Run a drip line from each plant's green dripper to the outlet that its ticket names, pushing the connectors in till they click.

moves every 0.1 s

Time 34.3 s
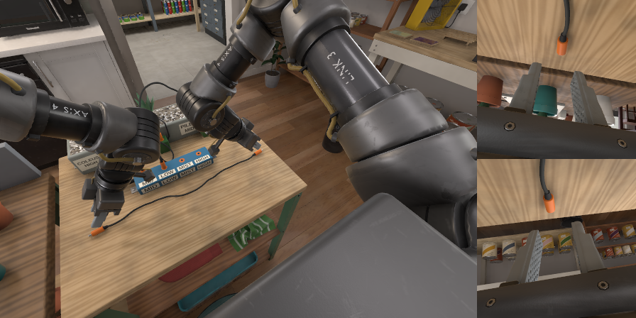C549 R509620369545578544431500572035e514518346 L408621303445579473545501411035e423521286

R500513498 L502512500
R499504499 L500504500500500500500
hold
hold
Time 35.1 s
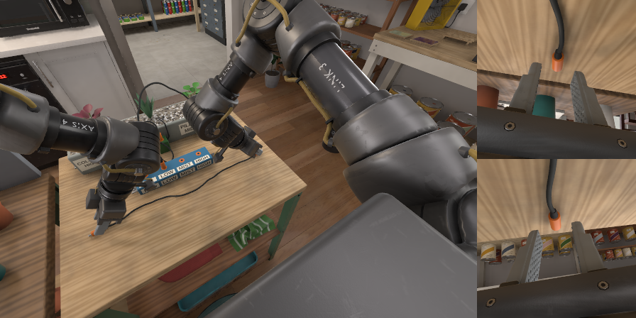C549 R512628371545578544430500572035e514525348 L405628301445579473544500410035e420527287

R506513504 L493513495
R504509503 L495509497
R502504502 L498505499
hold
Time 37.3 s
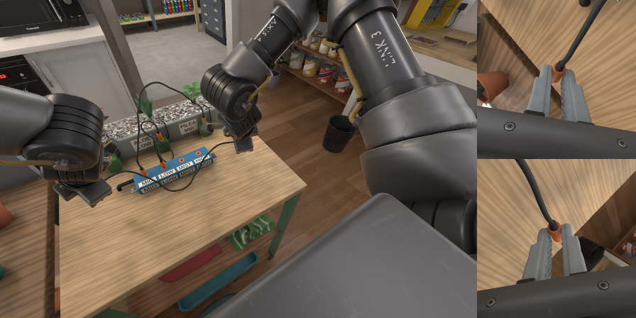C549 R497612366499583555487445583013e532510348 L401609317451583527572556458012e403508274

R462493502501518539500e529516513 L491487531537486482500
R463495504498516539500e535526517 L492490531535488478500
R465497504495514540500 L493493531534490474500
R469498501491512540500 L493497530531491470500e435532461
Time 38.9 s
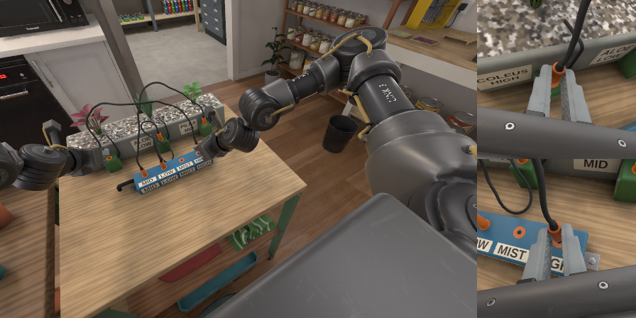C549 R462618365436563545556498583013e561547359 L392614354494562578600499509012e363540254

hold
L501500500
hold
hold
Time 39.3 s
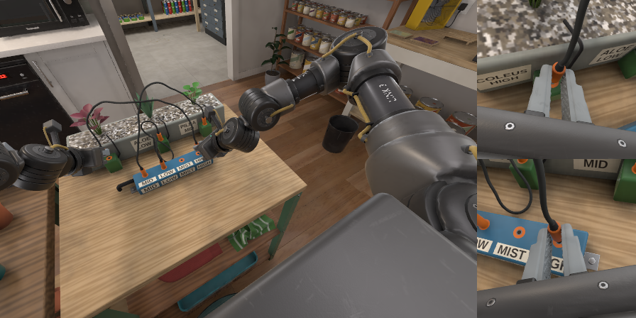C549 R462618365436563545556498583013e561547359 L392614355494562578600499509012e363540255

hold
hold
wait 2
R500503499 L500502500
R499505499 L500504501
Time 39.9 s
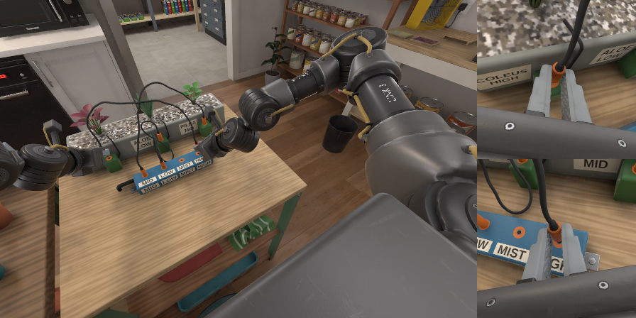C549 R462618365436563545556498583013e561547360 L392614355494562578600499509012e363540255

R499507499 L500506501
R500508500 L501507501
R500508500 L501508500
R500508500 L501508500
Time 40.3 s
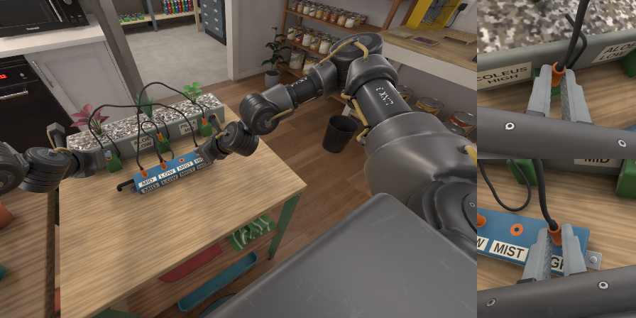C549 R462621365436562546557497582012e561550360 L392617355494562578600499509012e363542256

R500510500 L501510500
R500512500 L501512500
R500513500 L501514500499501499500
R500514500 L501516500
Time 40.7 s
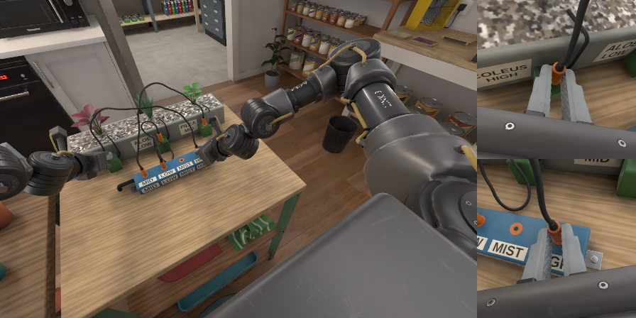C548 R462622365435560547557497582013e561552361 L391619356493560580600499509012e363544256

R500515501 L501515500
R500515501 L501517500
R500515500 L501519500
R500516500 L501520500
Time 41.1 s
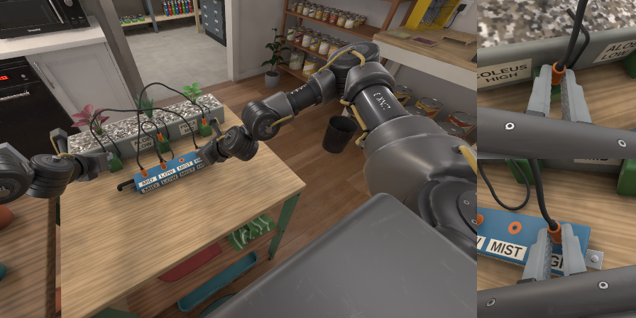C548 R461623366435560547557497582013e561554361 L391619356493558581600499509012e362546256

R498503503499500500500 L498503503499500500500
hold
R498503503499500499500
hold
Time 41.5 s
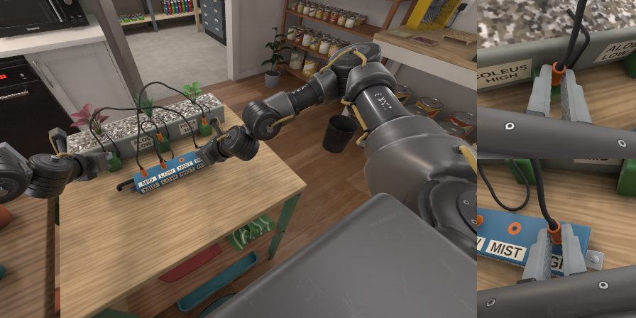C548 R462623365435560547557498582012e562554360 L391618356493558581600499509012e362545255

hold
R499501502 L499502503
R499499502 L499500503
R499498502 L499499503
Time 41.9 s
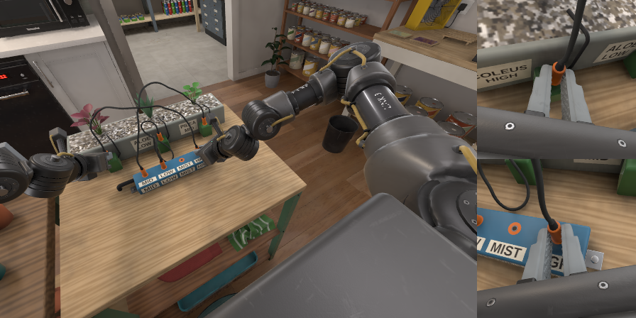C549 R462623365435560547557498582012e562553360 L391618355493559580600499509012e362545255

hold
R499497502 L498498502
hold
hold
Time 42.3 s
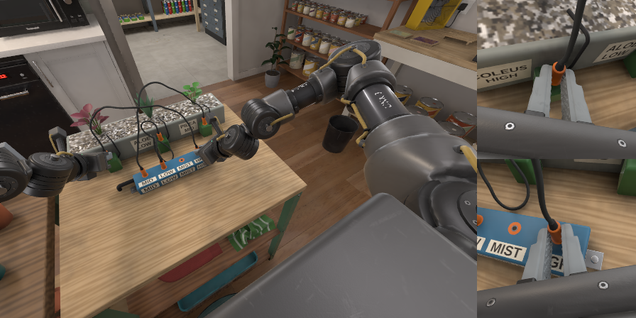C549 R462623365435561546557498582012e562553360 L392618355493560580600499509012e363545255

R500497502501500501513 L499498502501500500510
R501497501 L499498501501500500509
L499498500
R504496499 L499497497
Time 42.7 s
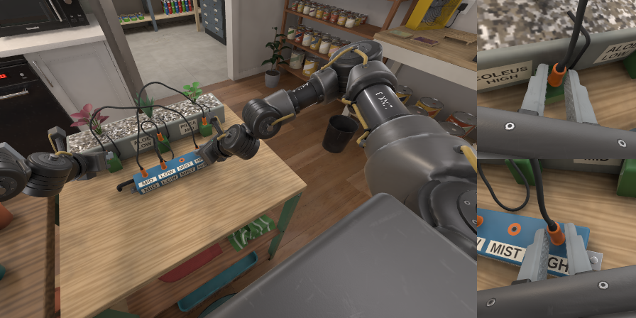C549 R462622365435560546557498582025e563553359 L391618355494559580600499509021e362544254

R512492492 L501493485
R522484489500500499500 L500485473
R532474496497500495500 L499475462495500500500e489470475
R539467505493501491509 L497468454490500500514e493457474
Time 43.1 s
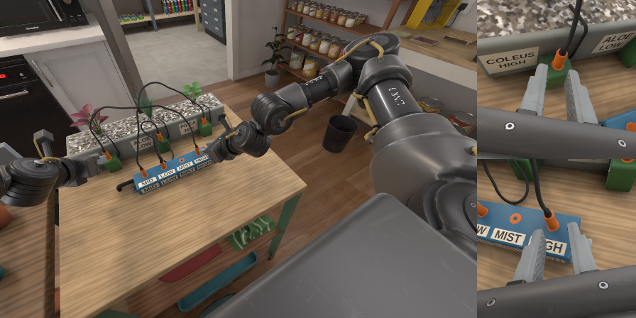C549 R471616362436562545557498582025e570547358 L391612345493561579600499509021e359539247

R542465504492502490500 L494465455488500500500e497453473
R541468498493502491500 L491468459487500499500
R536473495495501494500e528469483 L491471466489500499500
R528478494496501496500e525480486 L493477473493500500500
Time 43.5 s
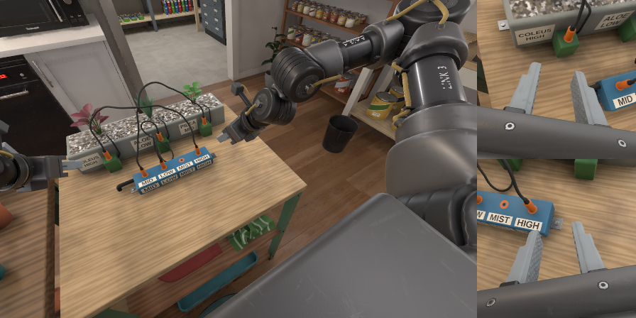C549 R487603362445573540558499582034e581530352 L388599328494572569600500509035e357522236

R517488496e514489491 L496487484
L498496495
R500501501500500499500
hold
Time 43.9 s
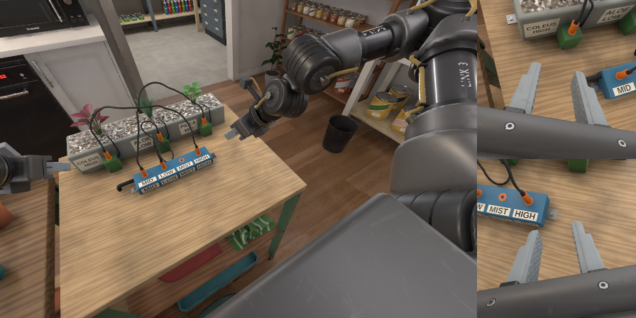C549 R491600361446575539558499581034e585527349 L387595324494574567600500509035e357519232

hold
hold
R501499500
R500499500 L500500499
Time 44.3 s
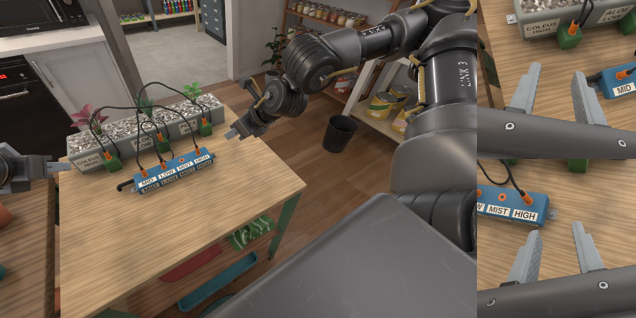C549 R491600361446575539558499581034e585527350 L387595324494574567600500509035e357519233

hold
hold
L500499500
hold
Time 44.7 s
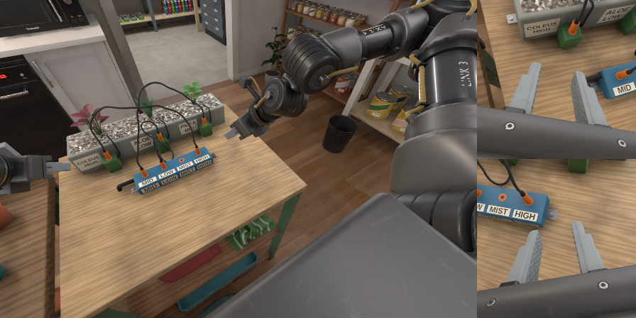C549 R491599361446575539558499581034e585527349 L387595324494574567600500509035e357519232

hold
hold
hold
hold
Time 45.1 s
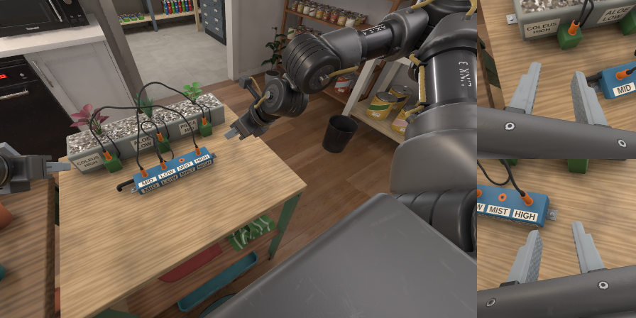C549 R491599361446575539558499581034e585527349 L387595324494574567600500509035e357519232

hold
hold
hold
hold
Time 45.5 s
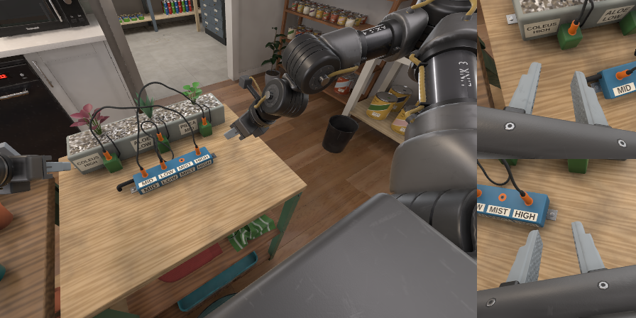C549 R491599361446575539558499581034e585527349 L387595324494574567600500509035e357518232

done
